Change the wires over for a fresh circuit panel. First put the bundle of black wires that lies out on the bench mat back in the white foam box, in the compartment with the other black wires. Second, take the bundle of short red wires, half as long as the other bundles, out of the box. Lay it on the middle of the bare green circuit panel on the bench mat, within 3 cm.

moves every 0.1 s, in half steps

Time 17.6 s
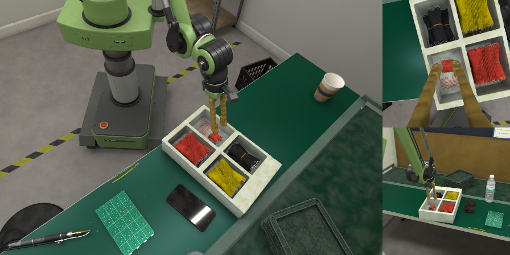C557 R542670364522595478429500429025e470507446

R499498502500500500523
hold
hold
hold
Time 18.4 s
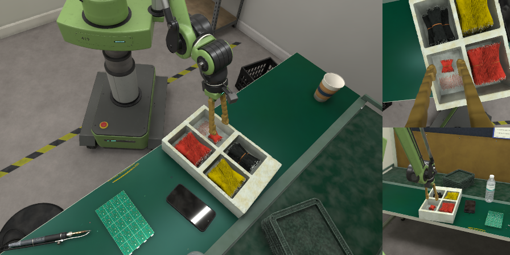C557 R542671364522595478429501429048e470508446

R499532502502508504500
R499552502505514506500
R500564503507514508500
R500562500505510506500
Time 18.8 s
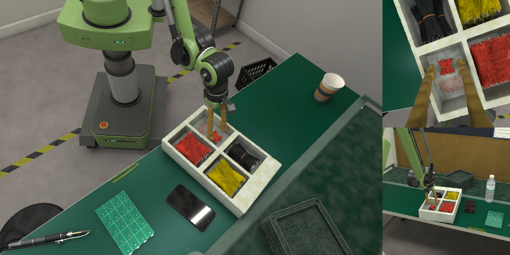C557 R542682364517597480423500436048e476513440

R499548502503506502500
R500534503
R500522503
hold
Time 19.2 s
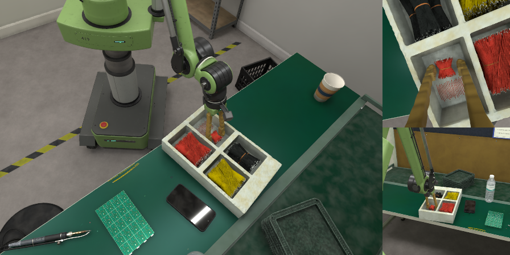C557 R542689364516597481422500437048e481519435

hold
R500500500500500500477
hold
hold
hold
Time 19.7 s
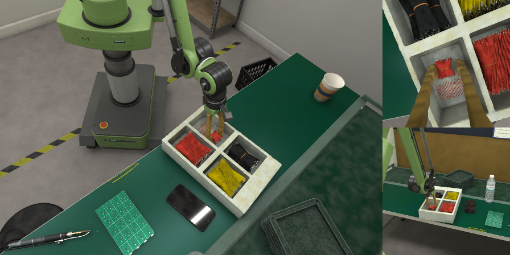C557 R541689364516597481422500437041e481519435

hold
hold
hold
hold
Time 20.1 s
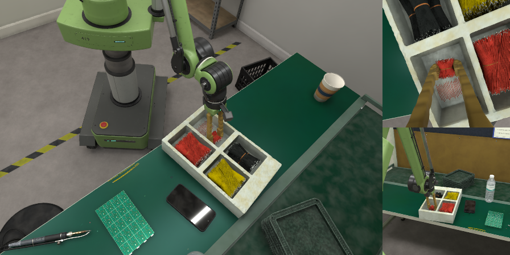C557 R542689364516597481422500437032e481519435

R500496503500500500492
R500488503
R499472504
R496452505
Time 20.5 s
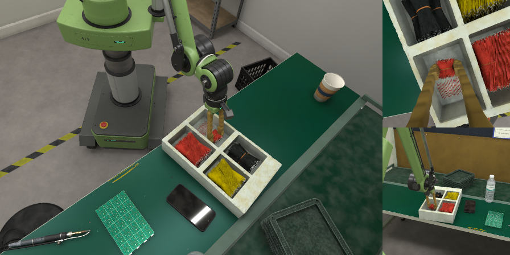C557 R541686364516597481422500437032e479517437

R496438505
R498434503
R499442504
R499456504
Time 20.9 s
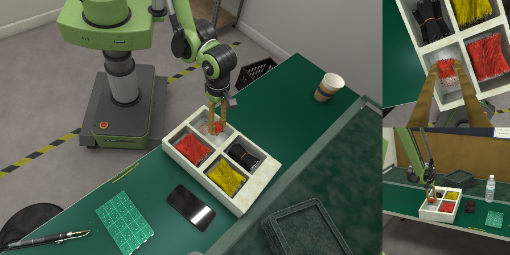C557 R541673365516597481422500437032e473510444

R500472503
hold
hold
hold
hold
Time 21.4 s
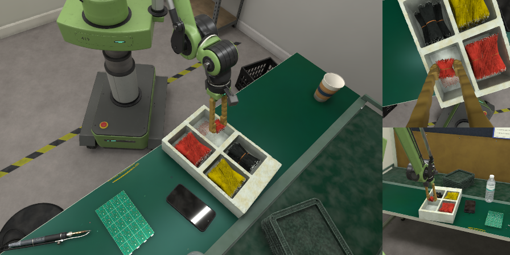C557 R541671365516597481422500437032e471508446

R491496491
R480494480500502500500
R463492463500506500500
R447492447499510502500
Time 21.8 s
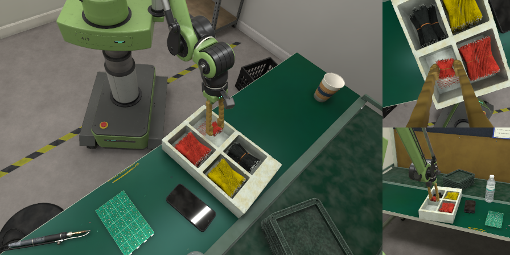C557 R537671360516597481421501438032e469508444

R432490431499514502500
R423490422497516500500
R418490418497516500500
R420492417497516500500
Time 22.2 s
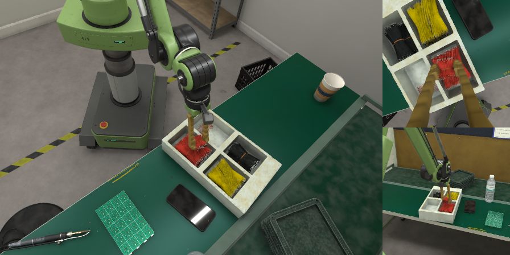C557 R522669344514597479415500447032e463508439

R420492417497516500500
R420494417496516502500
R421496418496516502500
R421498418497516500500
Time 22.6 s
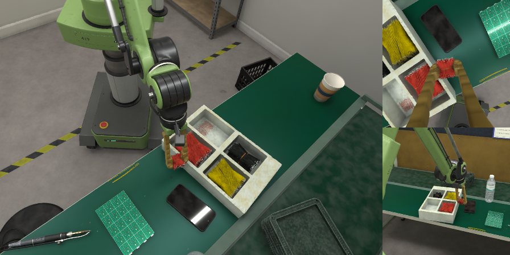C557 R505669326511597477410500457032e456510432

R418500418497516500500
R420502417496518499500
R421508418496518499500
R420514419497516500500
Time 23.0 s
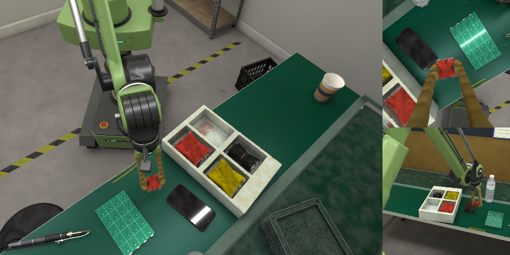C557 R488670309509596474405500468032e450514424

R423526419497516500500
R427536424497514500500
R440550439497510500500
R456560455497508500500
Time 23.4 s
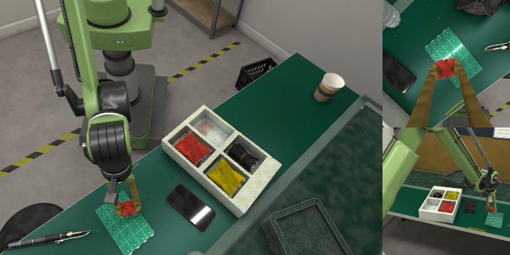C557 R473678293507596473403500477032e446523412

R474556474
R488546489
R499530502
R502520501
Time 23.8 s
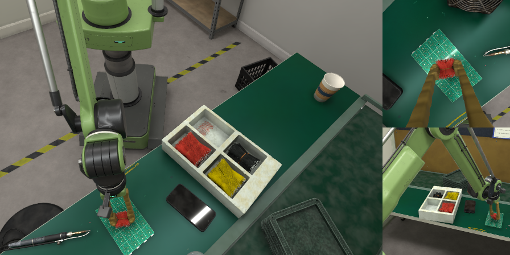C557 R470688289506596471402500479032e445530405

R500508503
R500502503
hold
hold
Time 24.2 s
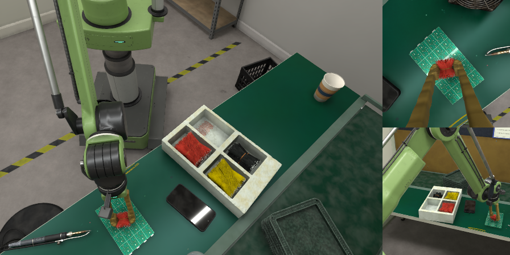C557 R470690289506596472402500479032e446531404

R500498500
R500502500500500500514
hold
hold
hold
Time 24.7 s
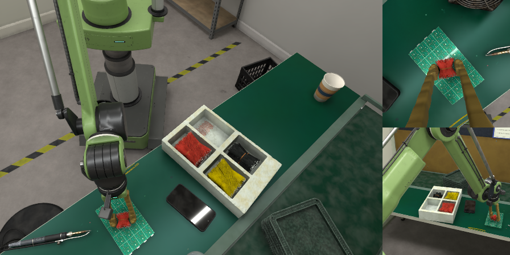C557 R470690289506596472402500479042e446531404

hold
hold
R502498501500500500540
R501490506500500500540
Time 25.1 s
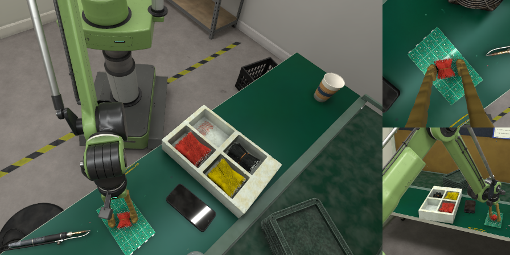C557 R470690289506596472402500479050e446531404

R500478507500500500540
R498458513500500500538
R497442518
R495424524
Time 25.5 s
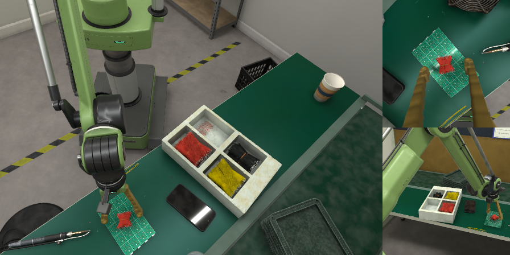C557 R470683292506596472402500479085e445526409

R494414525
R494418525
R496430522
R498450516
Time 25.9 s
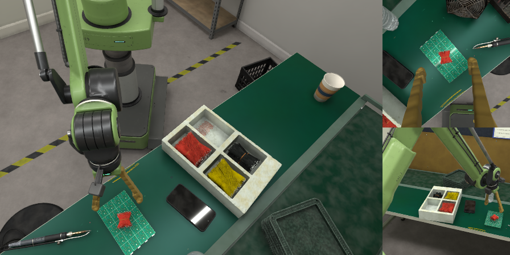C557 R469667296506596472402500479096e442515420

R499468509
R499484504
hold
hold
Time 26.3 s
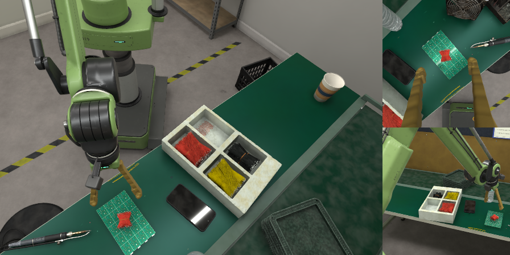C557 R468663298506596472402500479096e442513423

hold
hold
hold
hold
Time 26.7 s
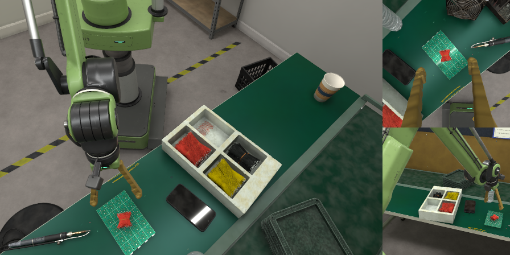C557 R468663298506596472402500479096e442513423

hold
hold
hold
hold
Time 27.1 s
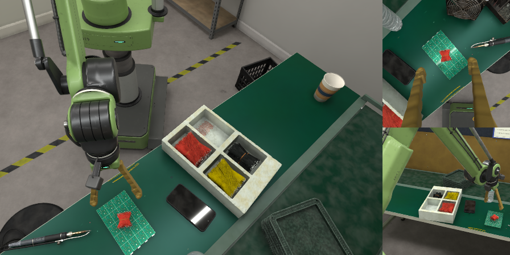C557 R468663298506596472402500479096e442513423

done
